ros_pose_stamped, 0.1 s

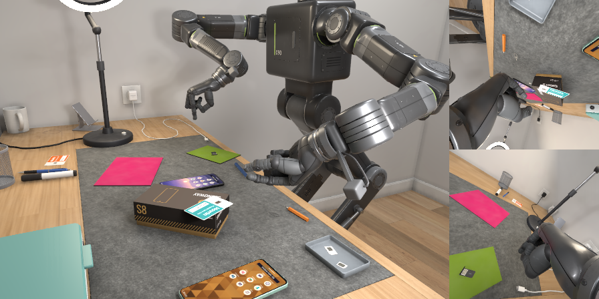R 395 -46 112, 20 1 -98, 93 -30 19, 0, tips 21 44 80, 18 48 125, 6 44 74, -10 40 66, -22 39 60. L 466 484 122, 82 -55 -15, 45 47 76, 10, tips 15 -29 124, 15 -65 126, 6 -43 74, -10 -40 66, -21 -39 60. Camera 765 1015 377, -39 -86 -32, -91 41 1
right_pose: {position: {x: 0.3950, y: -0.0462, z: 0.1118}, orientation: {x: 0.802, y: 0.588, z: 0.083, w: 0.058}}
right_gripper: {position: 0.0000}
right_thumb: {thumb_x: 0.0208, thumb_y: 0.0441, thumb_z: 0.0804}
right_index: {index_x: 0.0177, index_y: 0.0477, index_z: 0.1245}
right_middle: {middle_x: 0.0060, middle_y: 0.0437, middle_z: 0.0744}
right_ring: {ring_x: -0.0099, ring_y: 0.0403, ring_z: 0.0659}
right_little: {little_x: -0.0221, little_y: 0.0389, little_z: 0.0600}
left_pose: {position: {x: 0.4664, y: 0.4840, z: 0.1217}, orientation: {x: 0.506, y: 0.562, z: 0.090, w: 0.647}}
left_gripper: {position: 0.0101}
left_thumb: {thumb_x: 0.0148, thumb_y: -0.0289, thumb_z: 0.1245}
left_index: {index_x: 0.0150, index_y: -0.0646, index_z: 0.1256}
left_middle: {middle_x: 0.0063, middle_y: -0.0433, middle_z: 0.0738}
left_ring: {ring_x: -0.0100, ring_y: -0.0402, ring_z: 0.0661}
left_little: {little_x: -0.0210, little_y: -0.0388, little_z: 0.0600}

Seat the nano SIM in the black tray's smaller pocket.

right_pose: {position: {x: 0.3949, y: -0.0461, z: 0.1120}, orientation: {x: 0.802, y: 0.589, z: 0.083, w: 0.058}}
right_thumb: {thumb_x: 0.0206, thumb_y: 0.0437, thumb_z: 0.0799}
right_index: {index_x: 0.0173, index_y: 0.0482, index_z: 0.1243}
right_middle: {middle_x: 0.0059, middle_y: 0.0439, middle_z: 0.0746}
right_ring: {ring_x: -0.0100, ring_y: 0.0397, ring_z: 0.0665}
right_little: {little_x: -0.0216, little_y: 0.0382, little_z: 0.0606}
left_pose: {position: {x: 0.4664, y: 0.4838, z: 0.1217}, orientation: {x: 0.506, y: 0.562, z: 0.090, w: 0.648}}
left_gripper: {position: 0.0099}
left_thumb: {thumb_x: 0.0188, thumb_y: -0.0309, thumb_z: 0.1245}
left_index: {index_x: 0.0150, index_y: -0.0676, index_z: 0.1256}
left_middle: {middle_x: 0.0062, middle_y: -0.0433, middle_z: 0.0739}
left_ring: {ring_x: -0.0101, ring_y: -0.0403, ring_z: 0.0656}
left_little: {little_x: -0.0207, little_y: -0.0388, little_z: 0.0600}
